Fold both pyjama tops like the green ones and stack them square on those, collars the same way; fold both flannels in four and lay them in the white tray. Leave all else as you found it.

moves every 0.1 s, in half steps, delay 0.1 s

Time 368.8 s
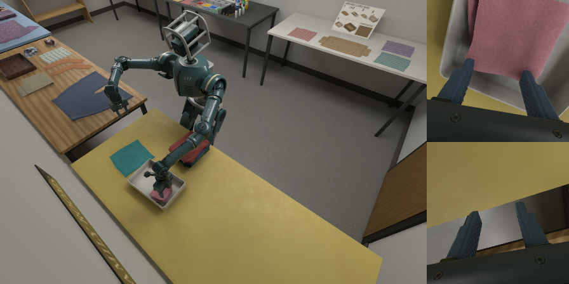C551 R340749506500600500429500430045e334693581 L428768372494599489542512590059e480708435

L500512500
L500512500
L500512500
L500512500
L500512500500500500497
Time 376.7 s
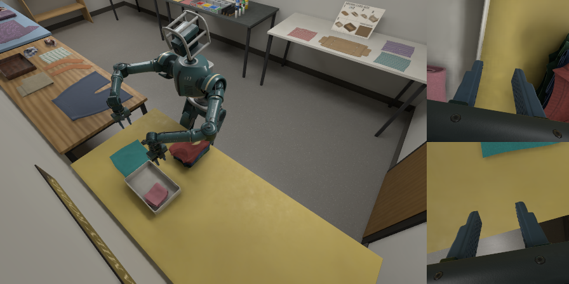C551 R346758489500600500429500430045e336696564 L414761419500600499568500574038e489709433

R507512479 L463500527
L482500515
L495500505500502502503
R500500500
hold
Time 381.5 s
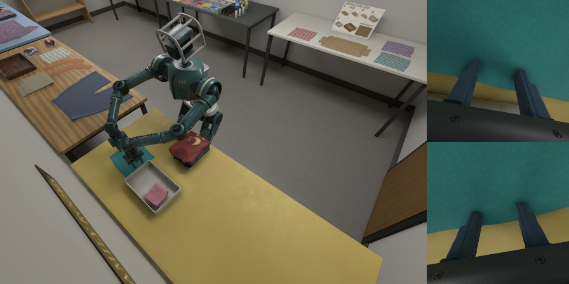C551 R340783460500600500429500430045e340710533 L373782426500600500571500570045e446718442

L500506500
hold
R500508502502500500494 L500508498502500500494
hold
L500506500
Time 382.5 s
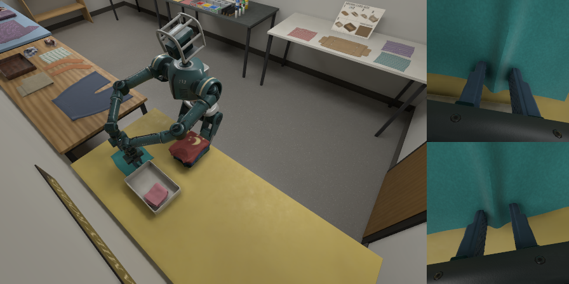C551 R340783460500600500429499430030e340710533 L373782426500600500571500571030e445718442

R500508502502500500495 L500508500500500500494
hold
hold
R498508500500500500500
R498508500500500500494 L502506498500500500495
hold
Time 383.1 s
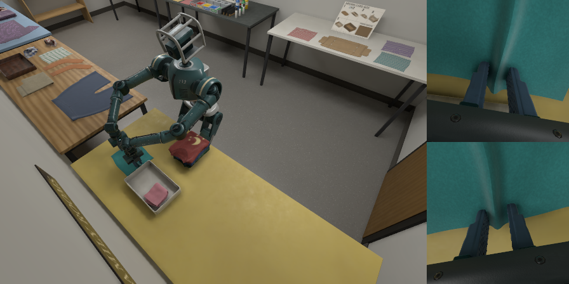C551 R340783460500600500429500430025e340710533 L373782426500600500571500571024e445718442

hold
L500508500
R500508502502500500495 L500508500500500500494
hold
L502508498
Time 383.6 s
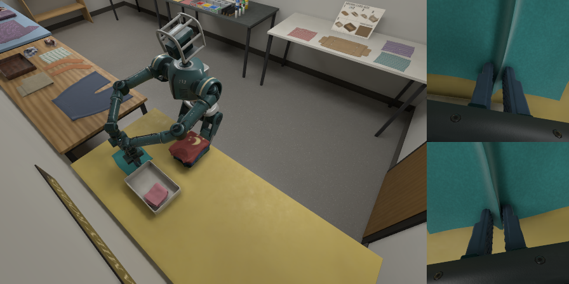C551 R340783460500600500429500430014e340710533 L373782426500600500571501570014e446718442

hold
R500510500500500500493 L502508498500500498493
R500510500500500500493 L502508498500500498493
R498508502
hold
hold
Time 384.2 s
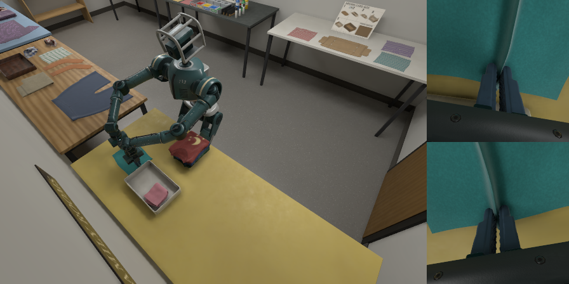C551 R340783460500600499429499430007e340710533 L373782426500600500571500570006e445718442

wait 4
L502506500
hold
L500508500502500500490
hold
hold
hold
R498510500
hold
hold
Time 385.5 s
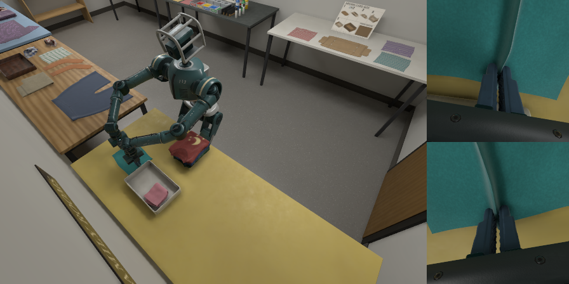C551 R340783460500600499429499430007e340710533 L373782426500600500571500570005e445718442

R498508502
hold
hold
hold
hold
hold
hold
hold
hold
R498510500
hold
R498508502
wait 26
R498500502 L500498500500500500500
R498490502 L500488500498500500500
R498474500 L500474500
R498460500 L500462500498500502500
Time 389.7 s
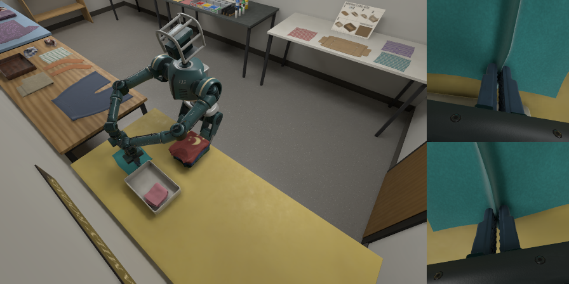C551 R340781460500600500429500430006e340709533 L373780426500600499571501570005e446718441

R496456501496500503500 L500458502496500503500
R496458501495500505500 L498458502495498505500
R492460501495498507500 L495458505495498505500
R490458501495496507500 L495458505495496505500
R488458502495496507500 L493458507493496507500
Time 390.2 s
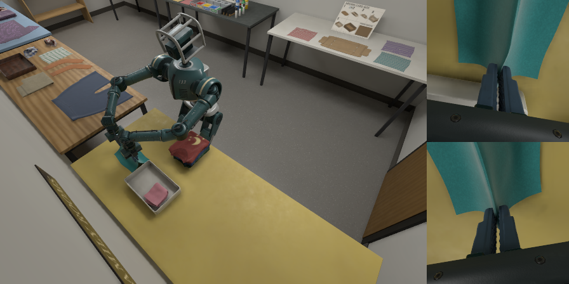C551 R339770460496600496430494429006e337704536 L372769427496600496570506571005e449714438

R486458502493496507500 L493460509491496507500
R484462504489494510500e485474526 L491462511489494510500
R482464504487494512500 L489462510487494512500
R486470504489496510500 L491470509489496512500
R488478504491496507500 L493480507491496509500
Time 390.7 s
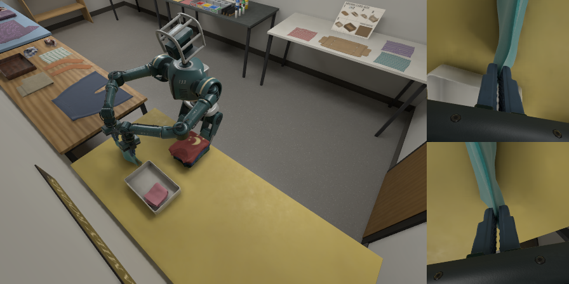C551 R335759461488598487434482427006e334698542 L370758430488598486566519573005e451710436

L494490503
L498496500
R500500500 Le500490498
hold
hold
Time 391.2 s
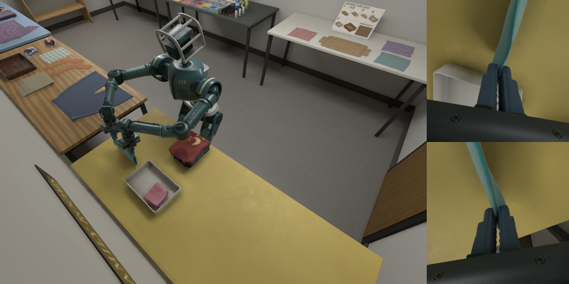C551 R334757461486598484436479427006e333696545 L369756430485597483564523573005e452708435

hold
hold
hold
hold
R501504504495500505500 L503506504494500503500
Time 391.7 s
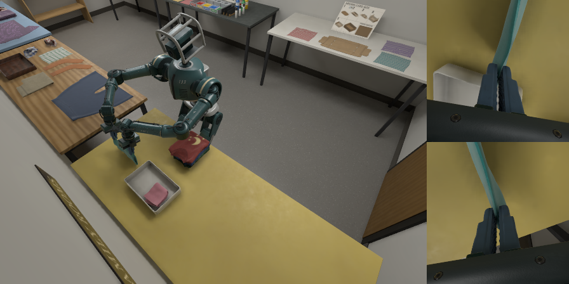C551 R334757461486598484436479427006e333696545 L369756431485597483564522573005e452708435

R501510508491500509500 L505510509491498507500
R504516516488498514500 L508514517485498512500
R509518519482498517500 L511518523484498514500
R515518524482500515500 L518520528484498514500
R520518530485500512500 L522518531485500512500
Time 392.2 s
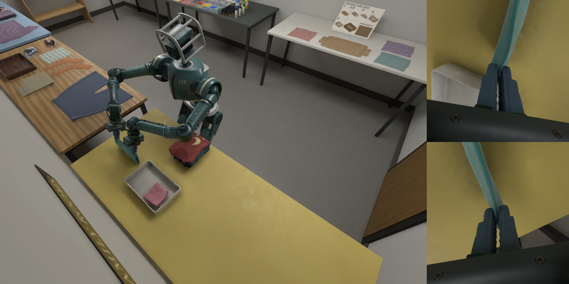C551 R336760465476593472439463429006e331698551 L371760435477593473561536571005e456711433

R522518531487500512500 L524518531487500512500
R524516531487500512500 L524516531487500510500
R526516531491500509500 L526516531489500508500
R527516533493500507500 L526514531491500507500
R524516531493500505500e497508521 L526516531493500505500
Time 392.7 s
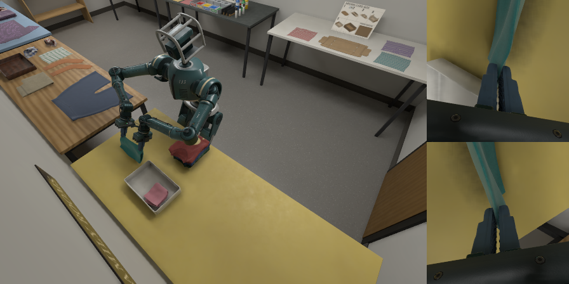C551 R343765473467587462444450434006e329701559 L378764443468587462557549566005e462715431

R524516531495500505500e496506519 L526516531495500505500
R524516531497500505500e498510514 L526516531496500503500
R526520531e498510512 L526518531496500503500
R524520529498500502500 L524518529
R522520529 L524520527
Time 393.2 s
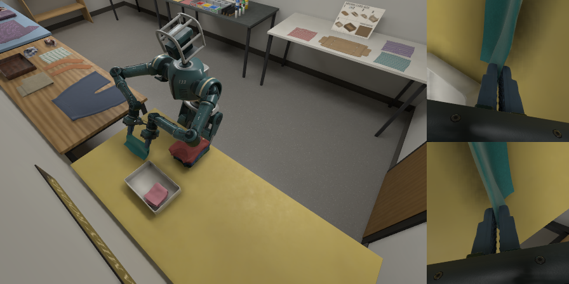C551 R350769482465584459446446436006e328703564 L385769452465584459555554564005e465719431

R522526529 L524524527
R522528525 L524526527
R521530523 L522530525
R517530522 L519530522
R515526518 L514526516
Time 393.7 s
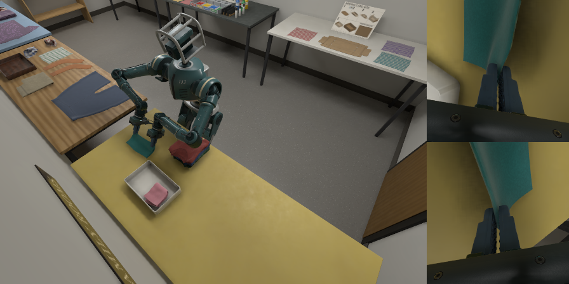C551 R356776489465584458446445436006e328708566 L391776459465584459555554564005e467724432

R510518513 L510518511
R505510507 L505510507
hold
hold
hold
R500500500500500500518 L500500498500500502519
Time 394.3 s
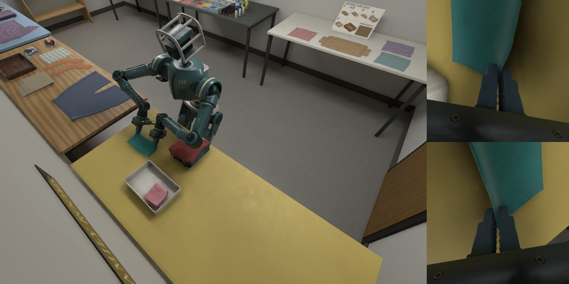C551 R358780491464584458446445436006e329711567 L393779461465584459555554564005e467727433

hold
hold
hold
hold
hold
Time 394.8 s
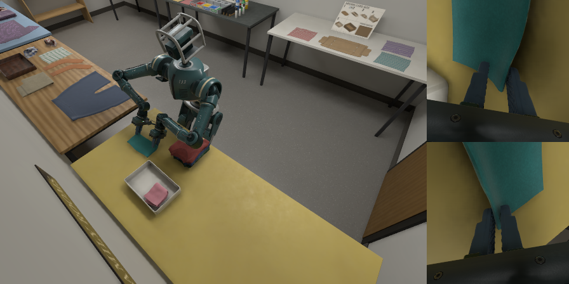C551 R358780491464584458446445436014e329711567 L393779461464584459554554564024e468727433

hold
hold
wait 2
R507488505504500497500 L507488507503500495500
R512474513507500493500 L512474515507498493500
R512464516513500490500 L512464516513496490500e491480495
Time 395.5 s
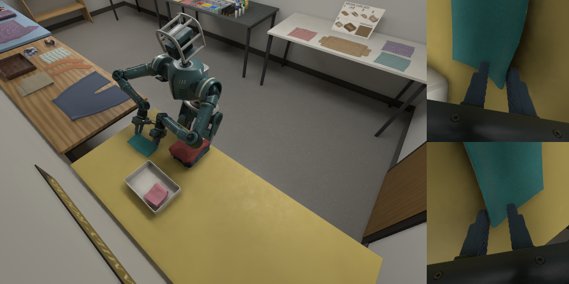C551 R359778492466585460445447435024e328710567 L394777462466585460556552565024e467726433

R511460519516500488500 L508460517518492487504e487478496
R506462517516500486500 L502462512522488487500
R500466516514500486500 L497468508523484489503
R498470514515500488500 L493474507523480491500
R496474515515500488503e497472510 L493480507521478491505
